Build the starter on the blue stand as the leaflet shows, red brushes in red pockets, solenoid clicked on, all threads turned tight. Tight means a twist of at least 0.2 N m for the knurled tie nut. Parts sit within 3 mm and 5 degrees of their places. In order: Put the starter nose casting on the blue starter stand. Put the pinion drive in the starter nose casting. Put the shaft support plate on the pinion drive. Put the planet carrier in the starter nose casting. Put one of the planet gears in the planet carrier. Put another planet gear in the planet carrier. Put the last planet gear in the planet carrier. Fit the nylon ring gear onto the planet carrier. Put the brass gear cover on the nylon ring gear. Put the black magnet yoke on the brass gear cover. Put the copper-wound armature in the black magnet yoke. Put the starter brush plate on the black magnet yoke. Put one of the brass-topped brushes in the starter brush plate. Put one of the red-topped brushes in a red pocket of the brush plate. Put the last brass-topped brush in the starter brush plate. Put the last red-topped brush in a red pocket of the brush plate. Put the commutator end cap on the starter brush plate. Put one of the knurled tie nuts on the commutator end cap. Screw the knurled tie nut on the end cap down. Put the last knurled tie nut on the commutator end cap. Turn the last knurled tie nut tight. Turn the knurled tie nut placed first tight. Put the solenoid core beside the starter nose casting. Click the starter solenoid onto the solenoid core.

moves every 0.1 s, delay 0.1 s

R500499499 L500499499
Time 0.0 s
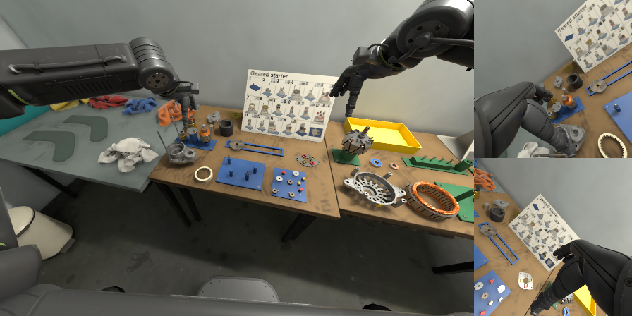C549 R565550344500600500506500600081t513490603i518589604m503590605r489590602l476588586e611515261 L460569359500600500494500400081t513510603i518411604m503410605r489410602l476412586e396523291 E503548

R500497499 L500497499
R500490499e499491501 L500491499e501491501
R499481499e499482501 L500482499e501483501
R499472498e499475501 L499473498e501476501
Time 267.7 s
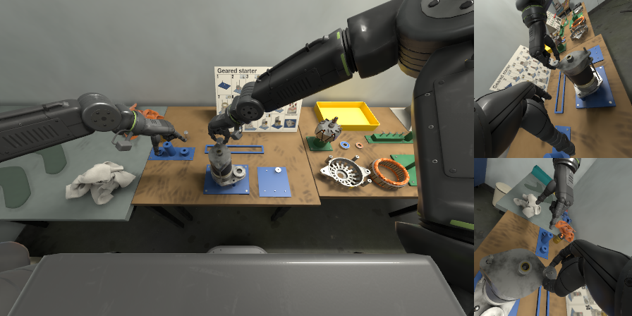C556 R483601337500600500410500543011t512524604i514557605m506538553r492536547l482535543e558512303 L443600331500600500417499444059t513509604i513413604m505463562r492466555l482467550e373542266 E500556

R501503491497509498500t504512497i501488497e485491495
R502502495499514498500e513512506
R502501499501530499500e545546521
R503497506504549500500t501506498i501486496e538554523
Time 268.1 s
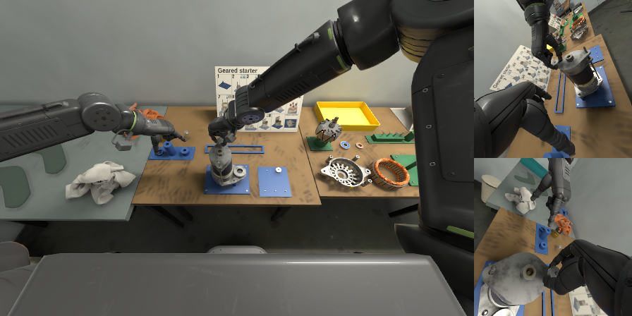C556 R483602336502600497417504556006t515529603i513557605m506538553r492536547l482535543e552506301 L443599331500600500417500444059t513509604i513413604m505463562r492466555l482467550e374542266 E500556

R504495507505562502500t499504499i501485496e515551520
R503495505504566501500i501488497
R504495503503567500500t497505499e463514508
R505496501502566500500t495506498e445493499
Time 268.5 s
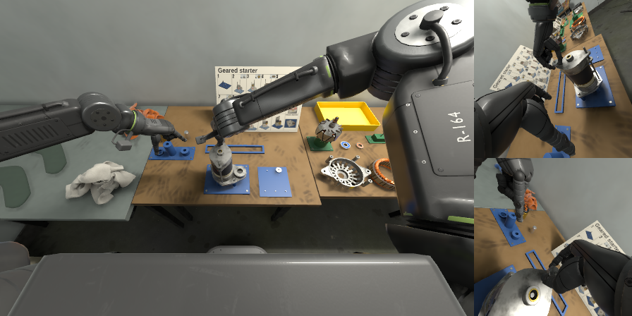C556 R483602337500600499474501597005t518529603i514555605m506538553r492536547l482535543e559523307 L443599331500600500417500444059t513509604i513413604m505463562r492466555l482467550e374542266 E500556

R506496500502566500500e443494496
R506496499501563499500e442491491
R506496497501544499500e458495492
R506496496501523499500e476495494
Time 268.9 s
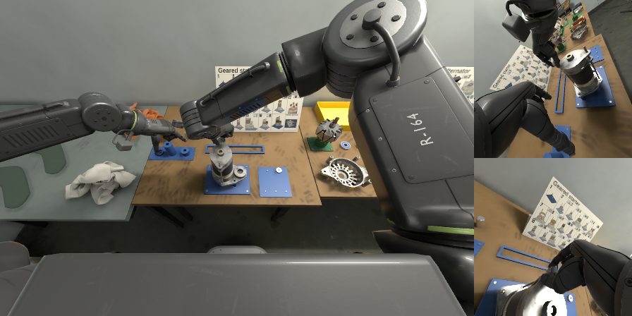C557 R483602338499600499549501587006t518528603i514555605m506538553r492536547l482535543e541521307 L444600330500600500417500444059t513509604i513413604m505463562r492466555l482467550e374542265 E500556

hold
Rt494508497
hold
R504498498
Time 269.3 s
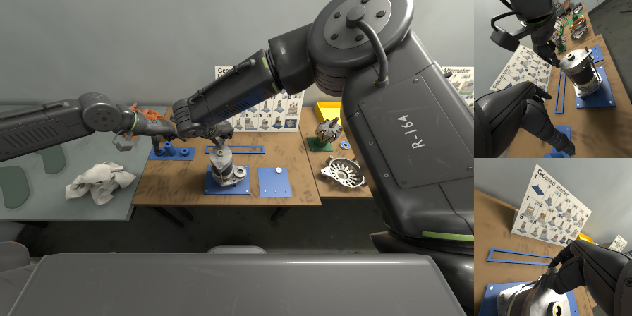C557 R483602337499600501559500581006t518527603i514554605m506538553r492536547l482535543e535520305 L444600330500600500417500444059t513509604i513413604m505463562r492466555l482467550e374542265 E500556

R503498498
R502498499t493509497i501489496
R501497499
R500497500
R500497500
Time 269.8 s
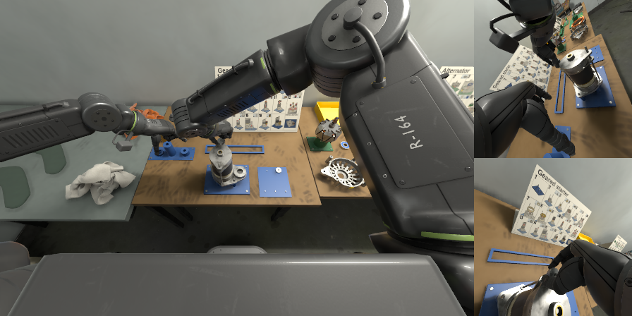C557 R483602338500600501559500581006t516527603i514553605m506538553r492536547l482535543e534520305 L444600330500600500417500444059t513509604i513413604m505463562r492466555l482467550e374542265 E500556

R500497500
hold
hold
hold
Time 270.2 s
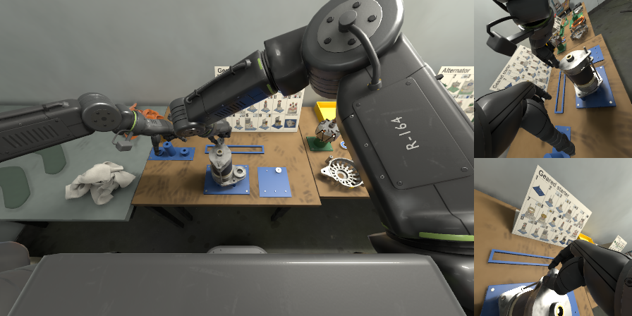C557 R482602338500600501559500581006t514527603i514553605m506538553r492536547l482535543e533521305 L443600330500600500417499444059t513509604i513413604m505463562r492466555l482467550e374542265 E500556

R501497499
R500496500
R499496500t499510497i501489496
R500497501i500492497
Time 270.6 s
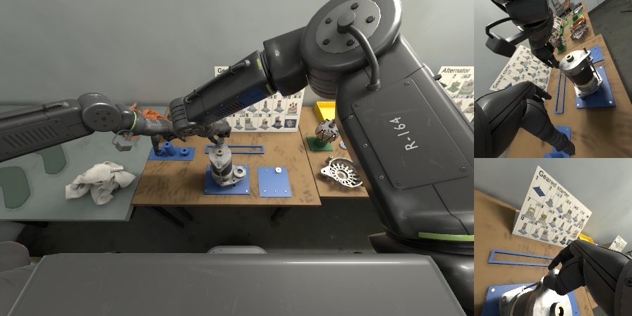C557 R481602339500600501559500581004t512527603i514551604m506538553r492536547l482535543e533521305 L443600330500600500417500444059t513509604i513413604m505463562r492466555l482467550e374542265 E500556

R500498501i500494498
R500498502t501507498i500495498
Rt501504499i500498500
Rt501501500i500501501
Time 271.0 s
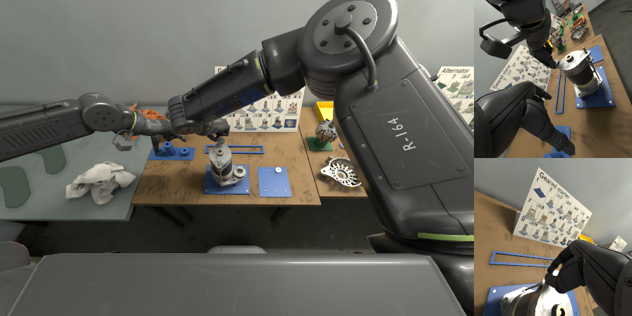C556 R480601340500600501559500581000t513533602i514544602m506538553r492536547l482535543e532521306 L443600331500600500417500444059t513509604i513413604m505463562r492466555l482467550e374542266 E500556

Rt499490503i498510503m500499510r500498509l501497507
Rt499488503
Rt499488503
Rt500496501m499500502r500500502l500500502
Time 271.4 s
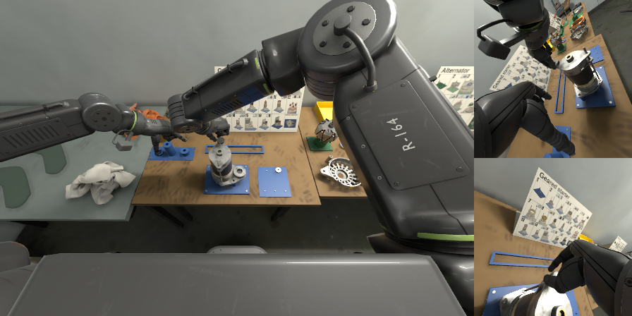C556 R480601340500600500559500581005t513527604i513552604m506536560r492534553l482533548e532521306 L443600331500600500417499444059t513509604i513413604m505463562r492466555l482467550e373542266 E500556

Rt500501500
Rt500499499i500504500
Rt500494499i500508500
Rt500494500
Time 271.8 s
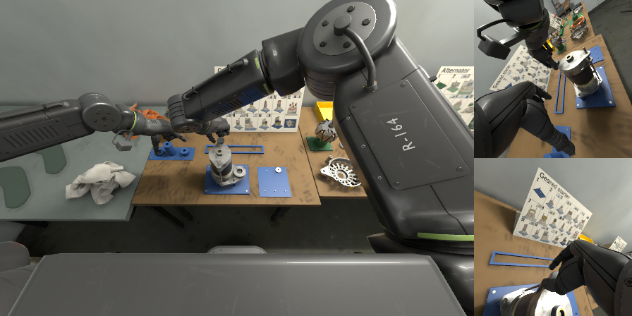C556 R480601340500600500559500581011t512522604i513556605m505536562r492534556l482533550e532521306 L443600331500600500417500444059t513509604i513413604m505463562r492466555l482467550e373542266 E500556

hold
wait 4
R502499498500498500500
R504500497500493500500e509502503
R506500495500488500500e516504505
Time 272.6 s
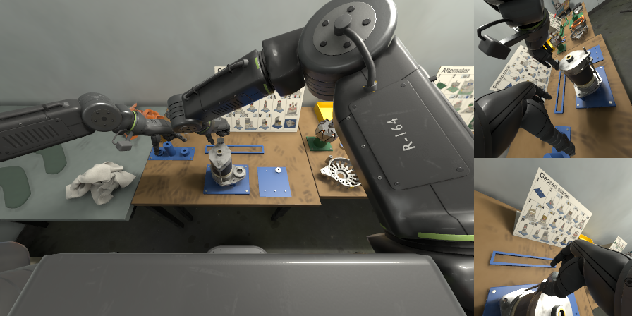C556 R480601340500600500559500581020t512517605i513562605m505536562r492534556l482533550e532521306 L443600331500600500417500444059t513509604i513413604m505463562r492466555l482467550e373542266 E500556

R507500494500485500500e521505506
R508500494500484500500e522506506
R507500495500485500500e519502504
R506499495500487500500e513495500
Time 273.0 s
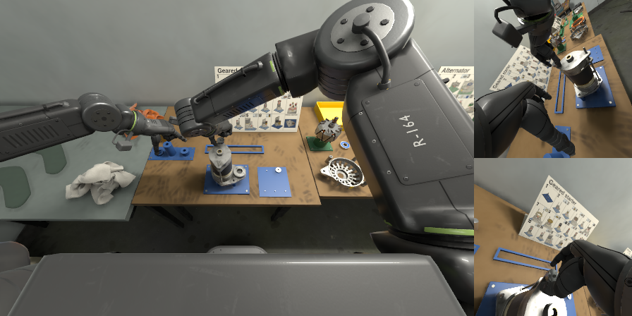C556 R482601339500600500545500590020t512517605i513562605m505536562r492534556l482533550e539522307 L443600331500600500417500444059t513509604i513413604m505463562r492466555l482467550e373542266 E500556

R504499496500491500500e507493498
R503499497
R502500498500498500500
hold
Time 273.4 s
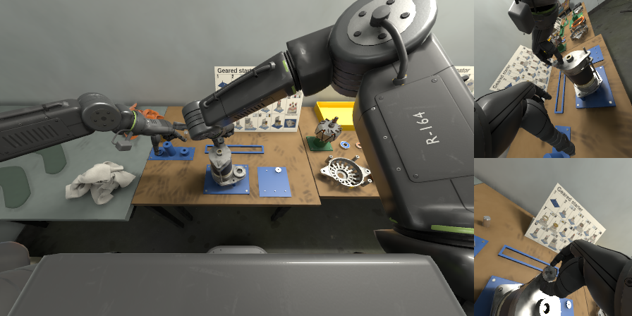C556 R483601338500600500533500594020t512517605i513562605m505536562r492534556l482533550e542521307 L443599331500600500417500444059t513509604i513413604m505463562r492466555l482467550e373542266 E500556

hold
R502499500500480501500i500499501
R502499500499459501500e537503503
R502499499499444500500i500499500e556518506
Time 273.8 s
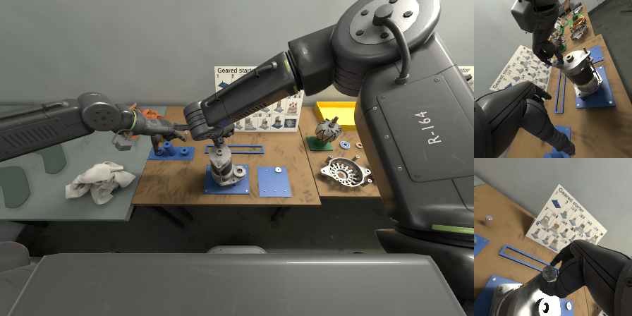C556 R483601338500600500527500596020t512517605i513562605m505536562r492534556l482533550e544520307 L443599331500600500417500444059t513509604i513413604m505463562r492466555l482467550e373542266 E500556

R502499498500440500500
R503500499501440501500
R502500499500441501500
R501499498500444501500e524496494
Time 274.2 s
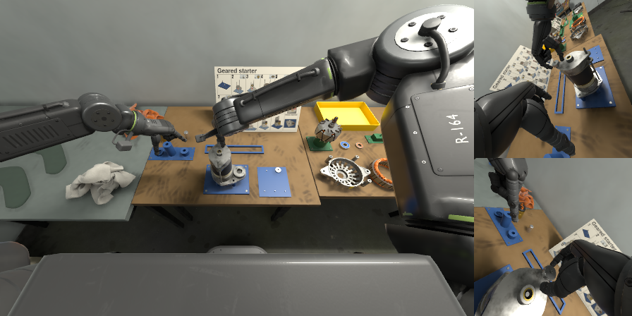C556 R483601338501600499459501591019t512517605i513561605m505536562r492534556l482533550e561525308 L443600331500600500417499444059t513509604i513413604m505463562r492466555l482467550e373542266 E500556

R501498499500449501500
R501497501500453502500
R500498501500455502500
R500498500500455502500
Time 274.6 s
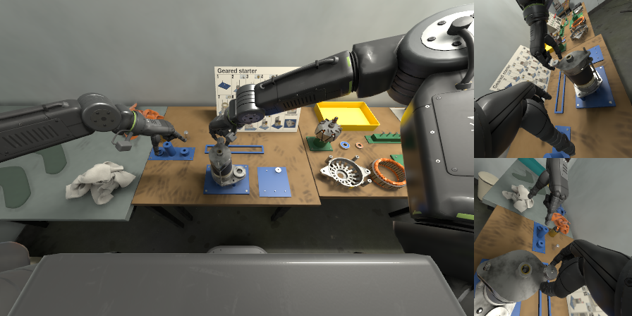C556 R484601337502600499412502548019t512517605i513561605m505536562r492534556l482533550e568525306 L443600331500600500417500444059t513509604i513413604m505463562r492466555l482467550e373542266 E500556

R501499500500451502500e504553508
R501500499499446501500
R500500498499441501500
R500499498499440501500e460528509
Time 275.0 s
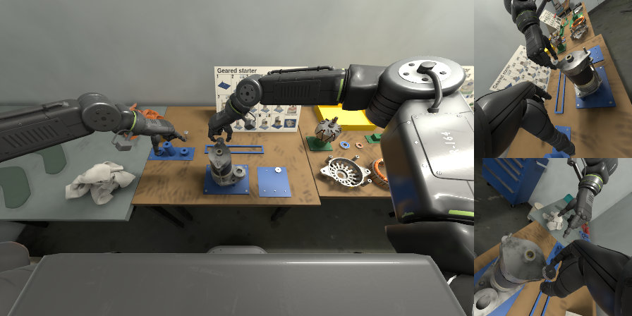C556 R484601338501600500400501491019t512517605i513561605m505536562r492534555l482533550e570541309 L443599331499600500417499444059t513509604i513413604m505463562r492466555l482467550e373542266 E500556

R500499498500454501500
R500499498500474501500
R501499498
hold
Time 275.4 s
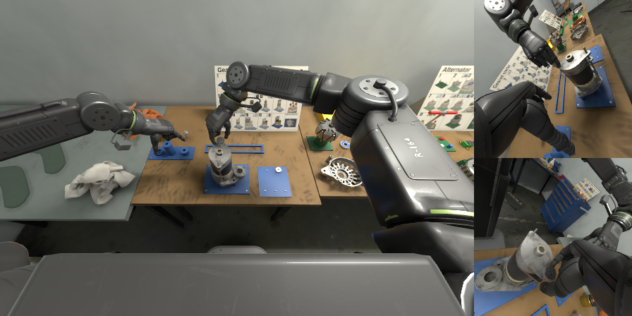C556 R484600338500600500421500438019t512517605i513561605m505536562r492534555l482533550e560548311 L443599330500600500417500444059t513509604i513413604m505463562r492466555l482467550e373542265 E500556

hold
R500500498t500502500
R500500498501504500500t500506500i500496500
R500500498501521499500
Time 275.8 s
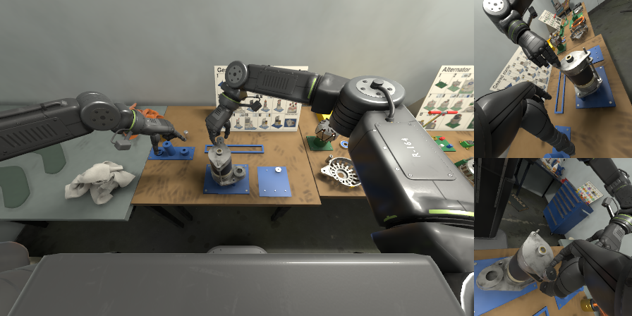C556 R483600338500600500423500437019t512517605i513561605m505536562r492534555l482533550e559548311 L443599331500600500417499444059t513509604i513413604m505463562r492466555l482467550e373542266 E500556

R501500498501541499500t500505500i500496500
R502500498500554500500t500500499i499495500e534477493
R502498498500558501500t501504499i500498500
R501498498500555502500t501508498i501493498m500501499r500500498l500500499
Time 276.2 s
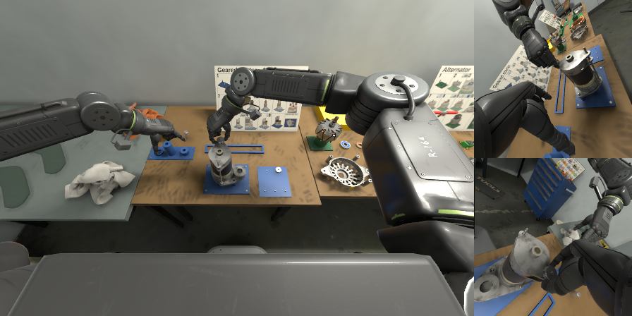C556 R483601337502600500404502472013t512521605i513558605m505536562r492534555l482533550e567544310 L443599330500600500417500444059t513509604i513413604m505463562r492466555l482467550e373542265 E500556

R500498498501551502500t502513497i502488496m500500497l500500498e496442491
R501499499501547502500t502513496i502487496r500500497l501500498e483442491
R501499498500544501500t502514497i501488497m500500497l501500498e486464494
R501499498499543501500m500500497r500500498l501500498e494492499
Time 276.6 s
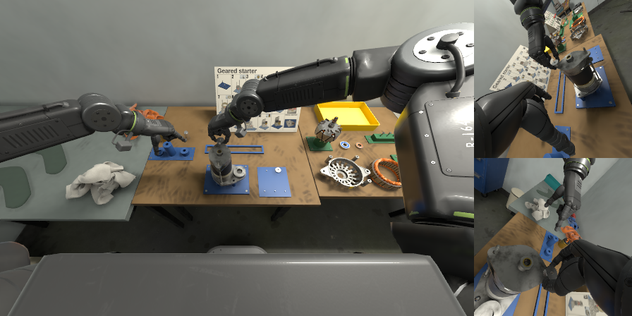C556 R483602338501600500406501535011t512523604i514556605m505536559r492534553l482533548e568526307 L443600331500600500417499444059t513509604i513413604m505463562r492466555l482467550e373542266 E500556

R501498499500547501500t502512497r500500498l500500498
R501498500501553501500m500500497r500500498l500500498
R501498500501558500500
R501499499501560500500t502511497m500500498r500500498l500500498e460502506
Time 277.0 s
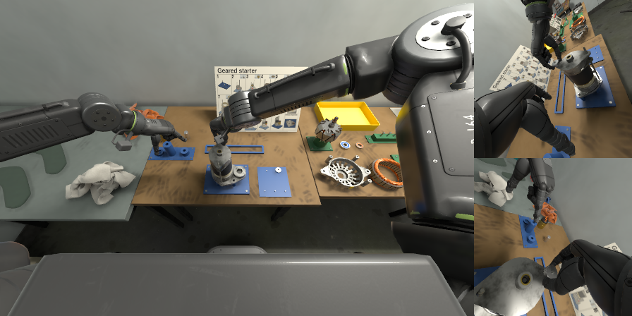C556 R483601337501600499440501580010t512525604i513558605m505536556r492533551l483533546e565525307 L443599331500600500417499444059t513509604i513413604m505463562r492466555l482467550e373542266 E500556

R501499499501561500500i502486496m500501498r499500498l500501498e451495503
R501499499501561499500e440483496
R502498498501548499500e449484494
R502498498501528499500i501487496m500501499r500501499l500501499
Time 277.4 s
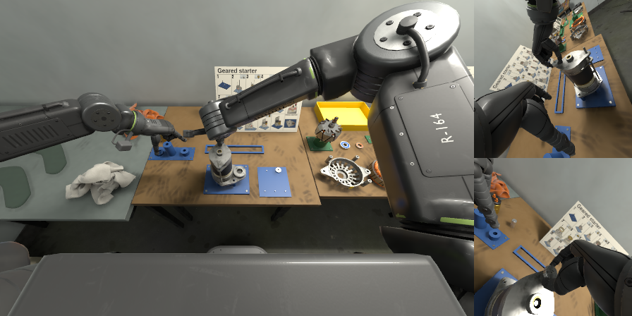C556 R483602337499600499508501600011t513524604i513557605m505537554r492533549l482533544e550523308 L443600331500600500417499444059t513509604i513413604m505463562r492466555l482467550e373542266 E500556

hold
Rt501510497i500489497
Rt501509498i501491498r500501499l500501500
Rt500510497i501490497
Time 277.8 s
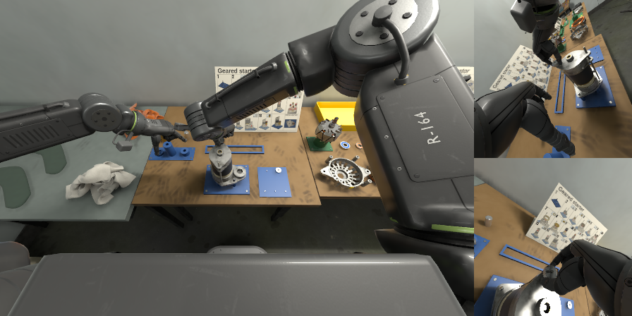C556 R484602337500600500532500595011t513524604i513557605m505538553r492534548l482534543e543521307 L443600330500600500417499444059t513509604i513413604m505463562r492466555l482467550e374542266 E500556

R502499499t500505499i501495499
R502499500t499500500i500499500r500499501l500499500
R503499501500488500500t500499500i500501500
R502499501500468500500t500498500i500502500
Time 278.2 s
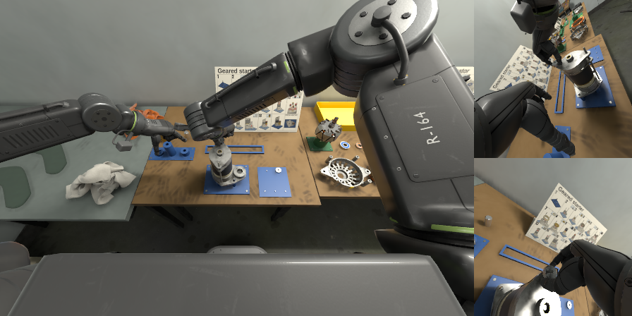C556 R484602338500600500532500595013t514523605i513558605m505538553r492534548l482535543e543521307 L443600331500600500417500444059t513509604i513413604m505463562r492466555l482467550e374542266 E500556

R502499499499451500500t500498500i500502500e547513505
R501499499500442500500t499498500i500503500e556522505
R502500499500440500500i500501500
R501500499500439501500t499497500m500499503r500500502l501499502
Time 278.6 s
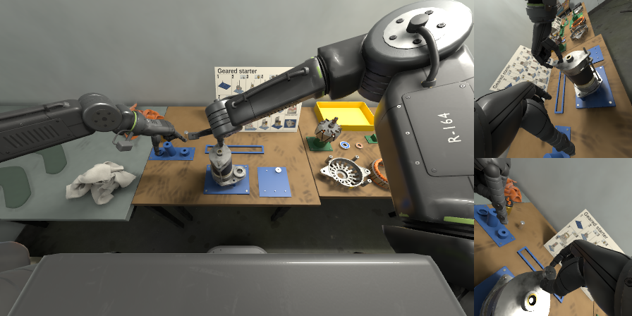C556 R483602338501600499475501597017t514520605i513561605m505538553r492534548l482534543e555524308 L443600331500600500417500444059t513509604i513413604m505463562r492466555l482467550e373542266 E500556

R501499498500442501500m500498506r500501504e528498494
R500499498500446501500m500498506l500501504
R500498499500449502500i500501500m500500506r500499503l500500504
R500497500500452502500r500499503
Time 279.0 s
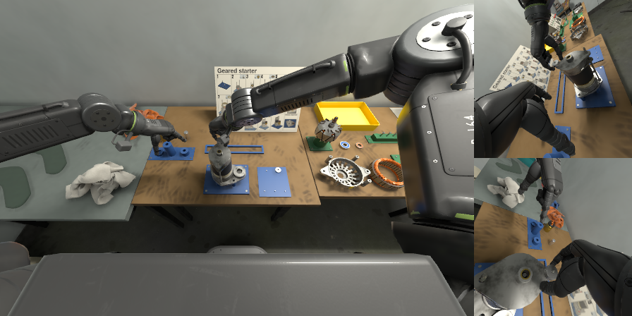C556 R483602337502600499419503559018t513518605i513561605m505536558r492534552l482534546e566524307 L443600331500600500417500444059t513509604i513413604m505463562r492466555l482467550e373542266 E500556

R500497500500453502500m500500502l500499503
R501498499500451502500m500500502
R501499498499446502500r500500501e495553508
R501500498499442501500
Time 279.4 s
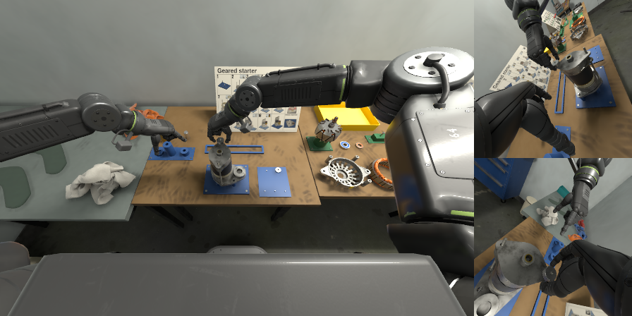C556 R483601338502600500400502504019t513518605i513562605m505536562r492533554l482533550e571536308 L443600331500600500417499444059t513509604i513413604m505463562r492466555l482467550e373542266 E500556

R500500498500440501500e463531509
R500499497500450501500
R500499498499470501500r500501501
hold
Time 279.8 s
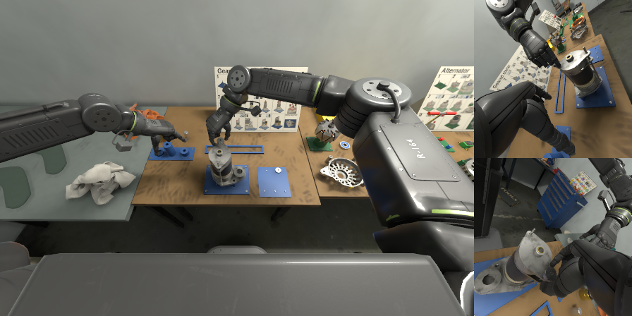C556 R483602337500600500419501442019t513517605i513562605m505536562r492533555l482533550e562548311 L443600330500600500417499444059t513509604i513413604m505463562r492466555l482467550e373542266 E500556

R502499499500497500500
hold
hold
Rt499506500i499495500
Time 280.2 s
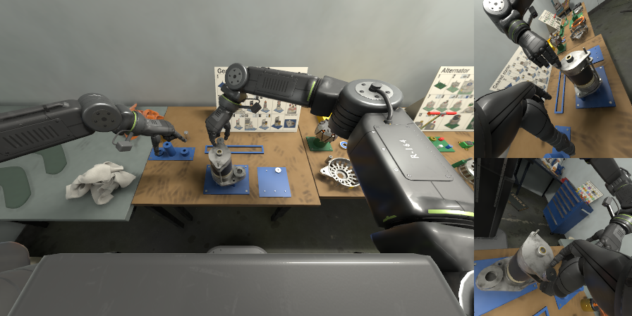C556 R483601337500600500422500437019t513518605i513562605m505536562r492534556l482533550e559549311 L443600330499600500417499444059t513509604i513413604m505463562r492466555l482467550e373542266 E500556

hold
R501500499i500495500
Rt500502499
Rt501506498i501494498m500500499r500500499l501500499
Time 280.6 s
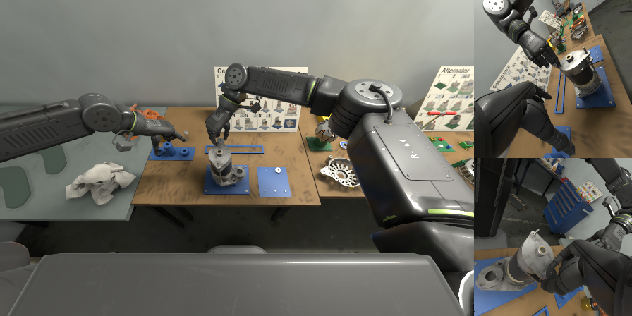C556 R483602337500600500422500437013t513521605i513557606m505536562r492534556l482533550e559549311 L443600330500600500417499444059t513509604i513413604m505463562r492466555l482467550e373542266 E500556

Rt501508498i501493498m500500497r500500497l501500498
R500500498500511500500t500506499i500495499
R501499499501531500500t500507499m500500497l500500498e524491497
R501499499501548500500i500495499m500500497r500500498l500500498
R501499499501557500500t501509498r500500498e532469492
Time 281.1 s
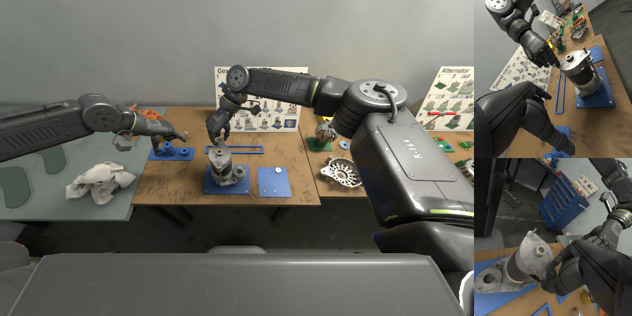C556 R483602337501600500414501448012t512521604i513556605m505537559r492534553l482533548e563548311 L443600330500600500417500444059t513509604i513413604m505463562r492466555l482467550e373542266 E500556

R501499499500557501500t501509498i501492498m500500497r500500498l500500498
R501499500500553502500t501510498i501491498r500500498e504448492
R501499500500548502500t502512497i502488497m500500497r500500498l500501498
R501499499500545501500t501513496i501487496r500500498e483451492
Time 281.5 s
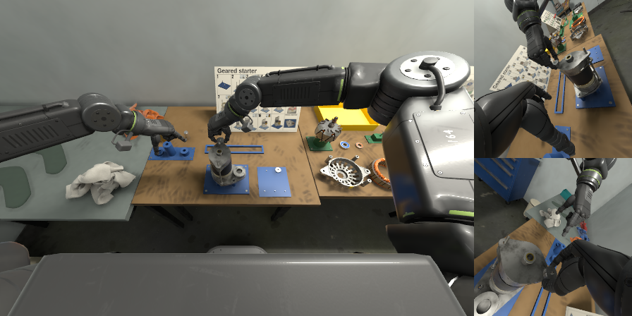C556 R483602338502600500401502514011t513523604i513556605m505537556r492534551l482533546e570535308 L443600331500600500417500444059t513509604i513413604m505463562r492466555l482467550e373542266 E500556

R501499499499544501500r500500498l500501498e490481497
R501499499500545501500m500501498r500501498
R502499501501550501500l500501499
R502499501501556501500
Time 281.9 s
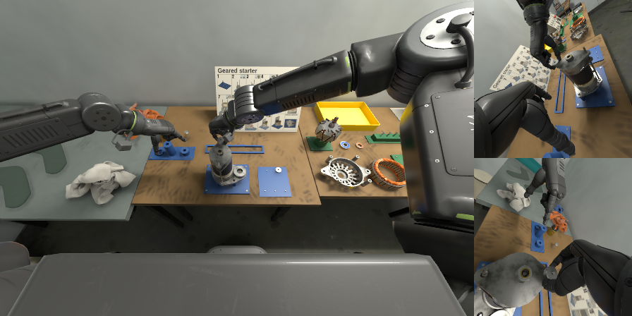C556 R484601337501600499423502563011t512524604i512557605m505537554r492534548l482534543e567524307 L443599331500600500417500444059t513509604i513413604m505463562r492466555l482467550e374542266 E500556

R502499500501559501500e468506507
R502499500501560500500t500512497i502487496r499501499e456499505
R502499499501560500500e445486499
R502499499501556499500e443483495
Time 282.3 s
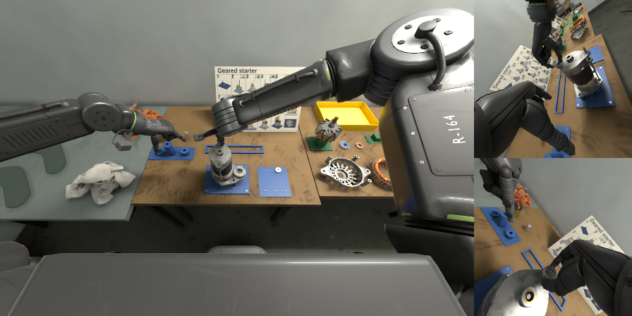C556 R484602338500600499481501598011t513523604i512556605m505538553r492535548l482535543e558525309 L443599331500600500417500444059t513509604i513413604m505463562r492466555l482467550e373542266 E500556

R502498499501538499500
hold
Rt500511497i502490498
Rt500507498i501494499
